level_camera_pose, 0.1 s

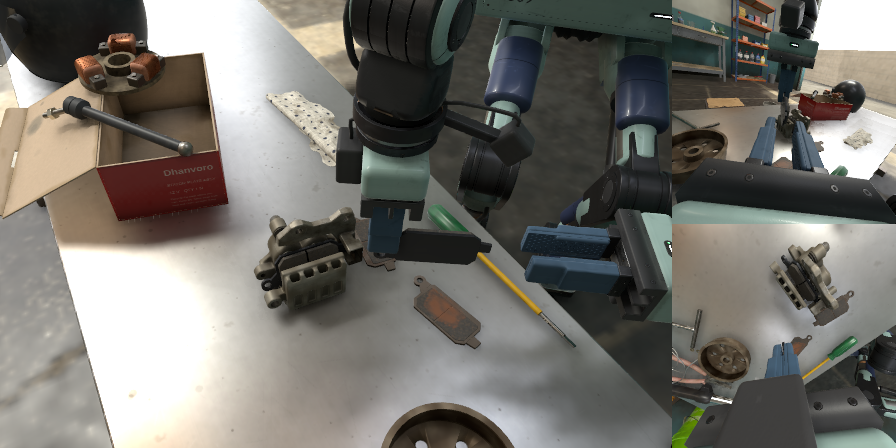R 51 382 334, 0 100 0, 7 0 100, 3. L 197 389 319, -99 1 12, 12 0 99, 26. Camera 529, 1 74 67, 100 -1 0
R513595333500600500507500600003 L549597330401501512512500599026

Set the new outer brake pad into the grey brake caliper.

R496597336500600500484500599000 L553598329402517512512500599026
